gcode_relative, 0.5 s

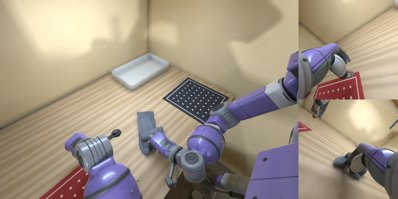R 391 110 20, 40 -7 -91, 90 -16 41, 2, tips 15 36 125, 23 53 126, 4 54 127, -13 48 121. L 551 312 85, 14 2 -99, -98 -16 -14, 35, tips 15 -21 124, 21 -72 126, 4 -71 125, -13 -73 121. Base. Camera 233 324 596, 44 -53 -72, -76 -66 2

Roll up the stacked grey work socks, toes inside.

T1 G91 G1 X14.1 Y-9.3 Z31.9 A3.1 B8.7 C-6.2 S0.0
T2 G91 G1 X0.0 Y0.0 Z0.0 A0.0 B0.0 C0.0 S34.9
